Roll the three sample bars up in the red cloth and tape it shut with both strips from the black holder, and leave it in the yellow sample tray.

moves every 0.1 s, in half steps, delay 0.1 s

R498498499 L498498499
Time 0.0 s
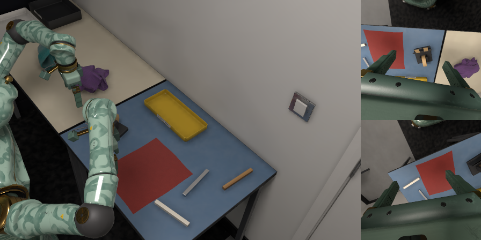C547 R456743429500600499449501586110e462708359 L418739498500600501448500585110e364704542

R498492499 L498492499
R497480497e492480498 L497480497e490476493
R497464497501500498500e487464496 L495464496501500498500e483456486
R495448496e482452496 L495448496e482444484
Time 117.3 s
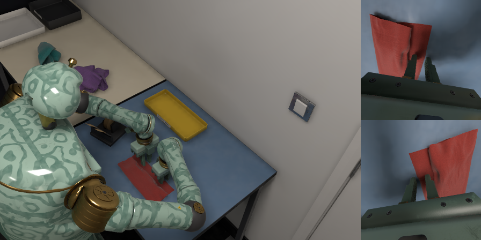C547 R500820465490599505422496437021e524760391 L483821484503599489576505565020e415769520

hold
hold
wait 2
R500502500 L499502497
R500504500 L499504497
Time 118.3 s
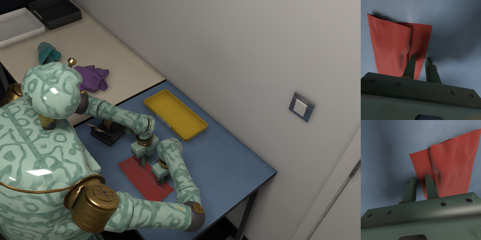C547 R501821465491599506422497437021e524761391 L483822484504599489576504564023e415770519

R498510499499500502479 L501508498500500500478
R498508499
L499508497497500501500
hold
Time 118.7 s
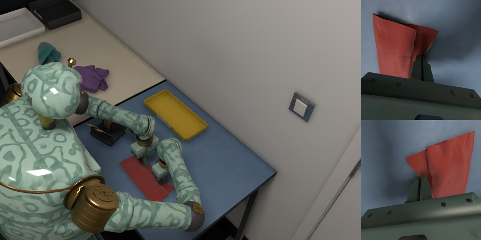C547 R501821465491599506422496437002e524761391 L483822484504599490576503564002e415770519

hold
hold
R502496501503500497500 L501494504503500497500
R506482502506500494500 L504482508506500494500
R502468501509500490500 L504468506509500490500
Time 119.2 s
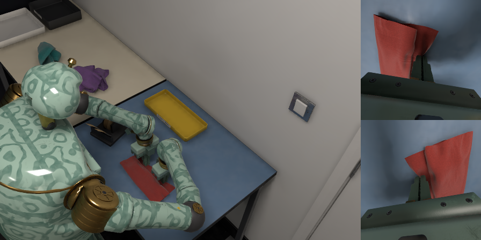C547 R501821465492599506422497437002e524761390 L483822484505599490576503564002e415770519

R495462496511500487500 L496462499511500487500
R487468489514500483500 L486466491514500483500
R480476483514500481500 L480474485516500482500
R475486479515500480500 L477484480516500482500
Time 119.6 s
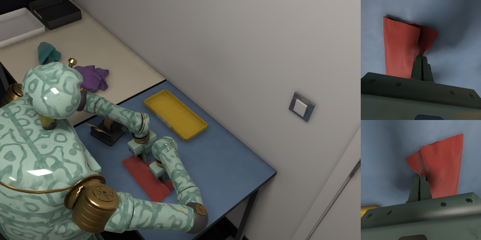C547 R500814464501599514423510437002e526758388 L483815484514599498576491564002e413768522

R475492479515500480500 L475494479516500482500
R476500482514500483500 L477500480516500484500
R480506485512500487500 L480506483513500485500
R483512486509500490500 L483512486509500490500
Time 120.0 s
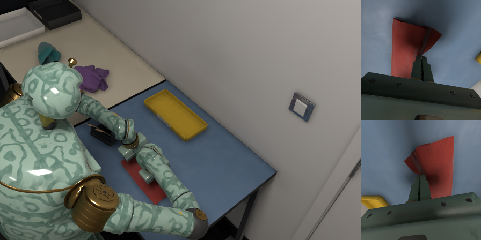C547 R495812460514596525425527440002e526760384 L478813480527596509574473562002e409770522

R487512489505500491500 L487512489506500494500
R492508493 L492508493
L497502497501500498500
hold
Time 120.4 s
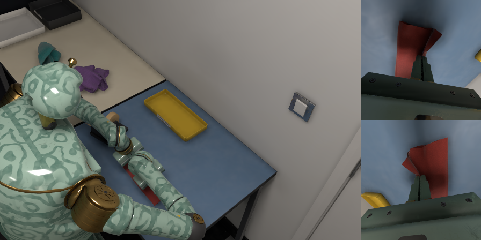C547 R492815458520594529427534441002e524763382 L475815478532594514572466560002e406772521

hold
L498500499
R498500499502500501518 L498500499500500500518
hold
hold
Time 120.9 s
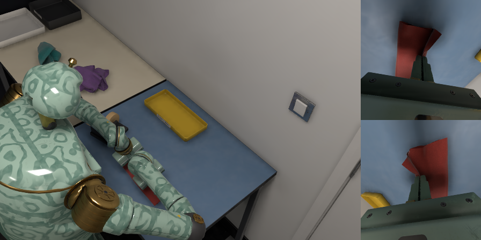C547 R492815458520594529427534441004e524763382 L475815478533594514572466560004e406773521

L500500500
R500500500497500501500 L500500500499500502500
R499500497496500505500 L499500497496500505500
R495498496493500510500 L497500495491500510500
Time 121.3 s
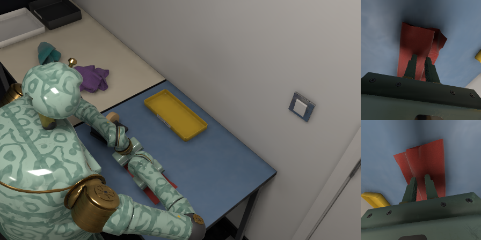C547 R492815458519594529426533441020e524763382 L475815478532594514572466561020e406773521

R493500496486498517500 L494500492484500516500
R491500495483498522500 L492500491481500521500
R490500493479500525500 L490500491479500525500
R488500492479500527500 L490500491479500525500
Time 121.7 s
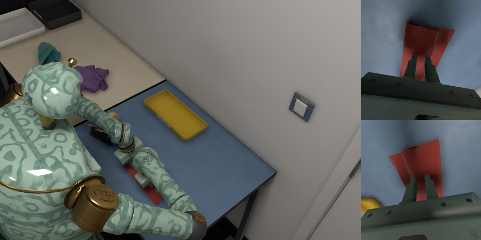C547 R491815457509597521424520438020e525761383 L474815477522598504575480563020e408771521

R488500492479500527500 L490500491479500525500
R490500493479500525500 L490502491479500525500
R492500493483500522500 L494500492481500521500
R494502494489500515500 L494500494487500515500e506502496
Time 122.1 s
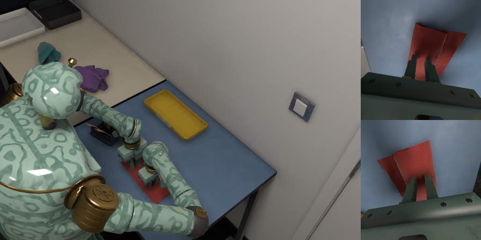C547 R489815455490599506423495437020e526759386 L472816475503599490576504565020e411768522

R492504493493502508500 L492504493493500508500
R492504493 L492506493
L495502496
R499500497
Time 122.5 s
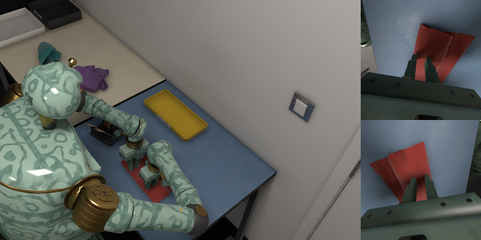C547 R487816454482598500423486438020e526758387 L471817473496598483576514564020e412769521

hold
hold
R508488502501498498500 L503488505501500498500
R518478508501498496497 L510478514503502497497
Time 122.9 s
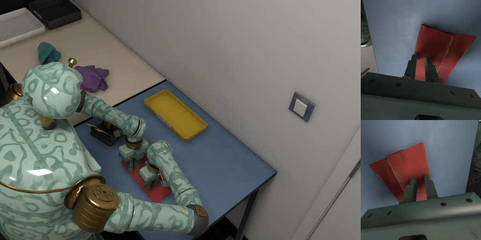C547 R487816454482598500423486438020e526758387 L471816473496598483576514564020e412769521

R537480522504500495500 L528480530503502497500
R553490538504500495496 L547488544503500497496
R557498545503500497500 L554498549504500495500
R553506544503500497500 L549506543504500495500
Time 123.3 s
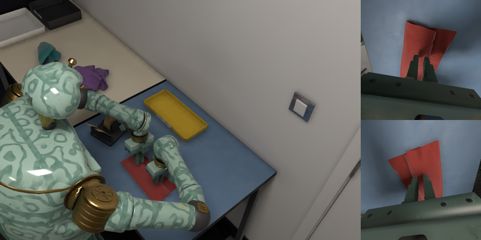C547 R496813460485599502423490437013e527756388 L478813480498599485576511564013e415766523

R535520528 L533520527
R515534511 L515534511
R500534500 L502536501
R497526497 L497526497
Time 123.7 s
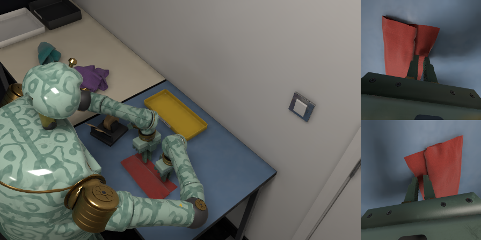C547 R502818465486599502423491437013e526757392 L484818485500599486576509564013e417766521

R496514499 L495512496
hold
hold
hold
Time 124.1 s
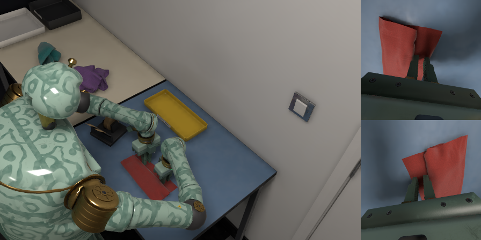C547 R502821465487599503423491437013e525759391 L483821485500599487576509564013e416768520

hold
hold
R501498498 L500500500
hold
hold
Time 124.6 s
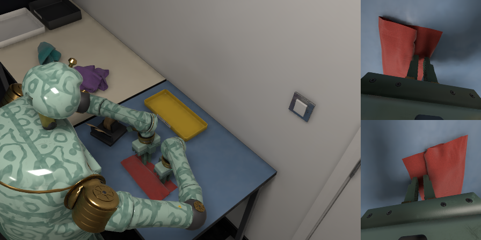C547 R502820464487599503423491437013e525759391 L483821485500599487576509564013e416768520

R500498500
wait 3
R498502499 L501502498
R498504499 L501504498
R498506499 L499506497
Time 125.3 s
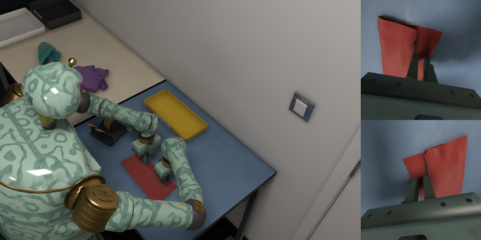C547 R502821464487599503423491437013e525759391 L483821485500599487576509564013e416768519

R498506499 L498506499
R498508499 L498508499
hold
R496506499
R496506499499500502507 L496506499499500502506
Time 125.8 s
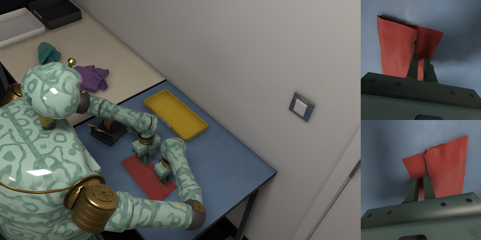C547 R502821464487599503423492437013e524759391 L483822485501599487577508564013e416769519

R497506497
R495504496500500500511 L496506499500500500507
R495506496 L497506497
R497506497499500502508 L496506499499500502506
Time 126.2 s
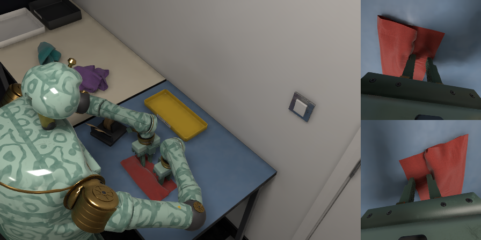C547 R501821464487599503423492437028e525759391 L483821484501599487577508564025e416769519

R496504494 L494504498
R497506495497500501505 L496506499499500502504
hold
hold
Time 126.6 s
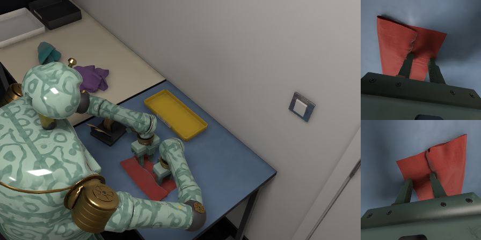C547 R500821464487599503423492437041e525759391 L483821484500599487577508564035e416769519

hold
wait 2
R506492502499500502490 L503494505500498500495
R514482509500500500490 L508484509500498500490
R527484519503500497490 L519484519501500496492
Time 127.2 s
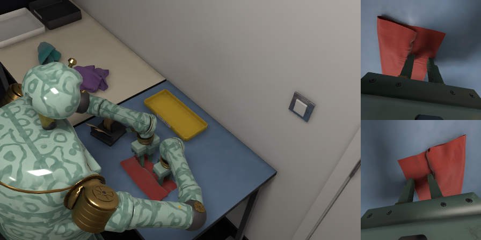C547 R501820464487599503423492437031e525759391 L483820485501599487576508564025e416769520

R532494525504500495491 L524492522504500495500
R523508520 L518506516
R512516510 L508514507
R502514501 L500512500501500498500
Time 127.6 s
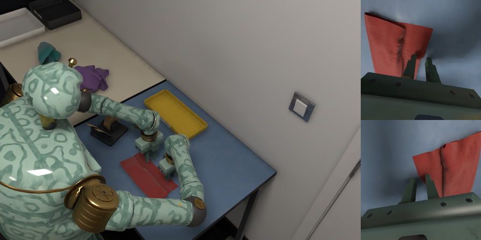C547 R507820468490599505423495437022e525758393 L487820488503599489576505565022e417767520

hold
hold
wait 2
R497500497 L499500497
R493502496 L497502497
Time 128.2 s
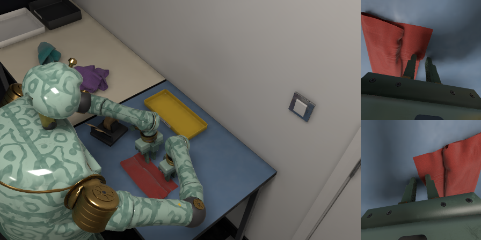C547 R507821468490599505423495437022e524759393 L487821488504599489576504564022e417768519

R495506496 L499504497
R496508499 L499506497
R498510499 L501508498
R498510499500500500500 L499510497
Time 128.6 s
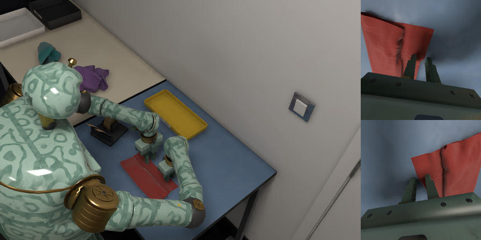C547 R506821468490599505423496437022e524759393 L487822488504599489576504565022e417768519

R498508499
R498508499499500502478 L499510497499500502478
hold
L499508497
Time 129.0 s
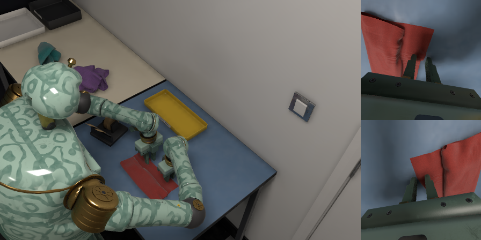C547 R506821468491599506422496437005e524759393 L487822488504599490576503565012e417768519

hold
hold
hold
R497492497501500498500 L496492501501500498500
R494474492503500497500 L492478498501500496500
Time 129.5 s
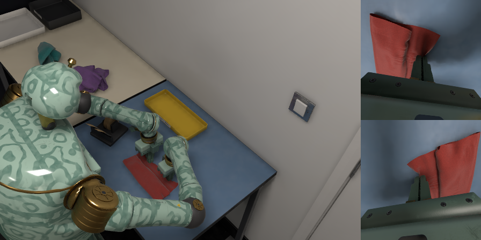C547 R506821468490599506422496437002e524759393 L487822488504599489576504565002e417768519

R487456488503500497500 L487464494503502497500
R478452483503500497500 L481458486503502497500
R471458478 L477460480
R465468472 L470470476
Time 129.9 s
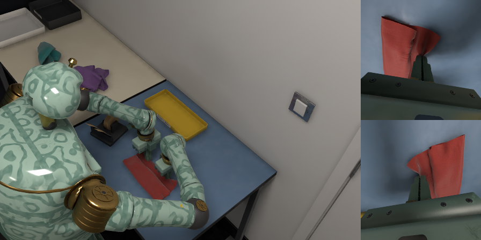C547 R503814466493599508422499437002e527756390 L485815486506599491577501564002e416766522

R460482468497500503500 L465484472499500502500
R458498466494500504500 L464498469496500507500
R462514469493500510500 L465510472492500512500
R467524473489500513500 L472518476489500513500
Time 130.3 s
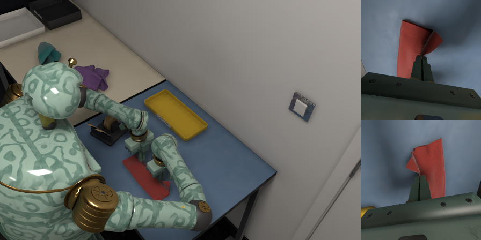C547 R496810459492599507422498437002e528754388 L478812481505599490577502564002e414765524

R475526479490500512500 L482520484490500512500
R483522488493500510500 L488516490491500508500
R492512493496500507500 L496508494
R499504497 L499504497
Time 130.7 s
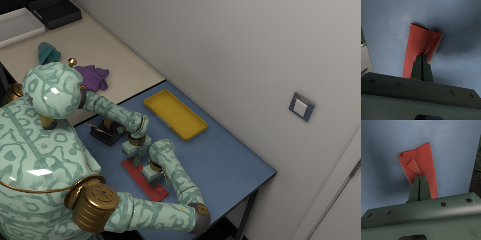C547 R490815455483599500423487438002e527757387 L474816477497599483576513564002e413766523

hold
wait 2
R498500499
R498502499 L498502499
R498504499 L498504499
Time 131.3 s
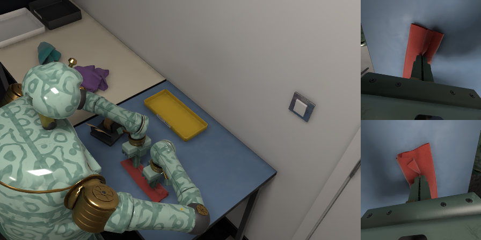C547 R490815455482598499423486438002e527757387 L473816477497598483576514564002e413767523

R498506499 L499506497
R498506499 L501506498
R498504499
R498506499 L498504499
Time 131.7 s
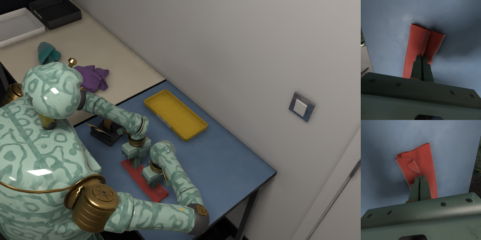C547 R490816455482598500423486438002e527757387 L473817477497598483576514564002e413767522

L498506499
R497504497 L498504499499500502500
R495504496 L495504496
R494504494500500500511 L494504494500500500511
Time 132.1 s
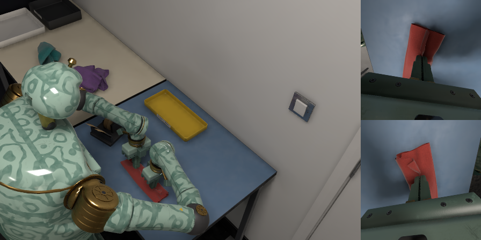C547 R490816455483598500423486438002e527757387 L473817476497598483576514564002e413767522

R492504491 L490502493500500500500
R490502491499500502516 L490502493499500502516
R492504493 L493504496
R493504496497500501506 L495504496500500500506
